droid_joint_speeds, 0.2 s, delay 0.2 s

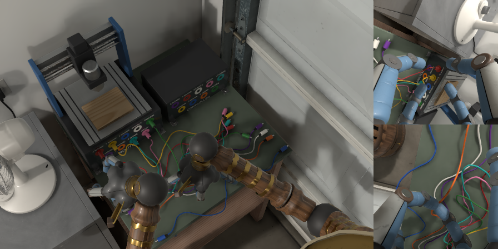R joints 42 27 -63 106 29 -112 59, 629 -160 902, 5 6 -100, 88 -47 1, 0, tips 0 -6 163, 124 0 173, 0 9 164, -127 0 172. L joints 18 31 -55 112 -8 -106 -69, 737 76 1056, 61 20 -76, 10 94 33, 62, tips 0 41 179, 41 0 179, 0 -41 179, -40 0 179. Torso joints 450. Base. Camera 157 167 2301, 42 -27 -87, -58 -81 -3

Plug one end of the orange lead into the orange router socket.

[0.26, -0.04, 0.37, 0.25, 0.43, 0.16, -0.14, 1.00, 0.000, 0.000, 0.000, -0.012, 0.000, 0.003, 0.000, 0.000, 0.000, 0.000, 0.000, 0.000, 0.00, 0.00, 0.00, 0.00, 0.00, 0.00, 0.00, 0.68, 0.000, 0.000, 0.000, 0.000, 0.000, 0.000, 0.000, 0.000, 0.000, 0.000, 0.000, 0.000, 0.001, 0.000, 0.000, 0.00]
